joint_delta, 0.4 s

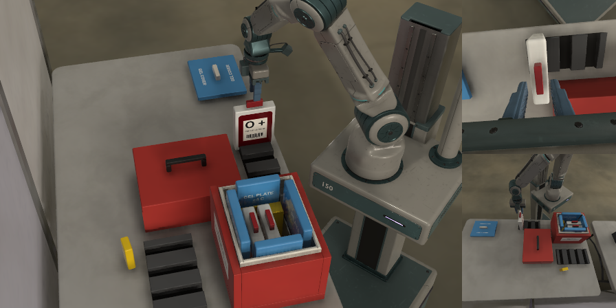R joints 41 27 -58 125 32 45 -81, 56 -393 220, 0 -1 -100, 64 77 -1, 32. Torso joints 525. Base. Camera 1238 435 1391, -56 -44 -70, -61 79 -1

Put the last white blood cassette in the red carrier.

R545533553513548459461500 B500500500
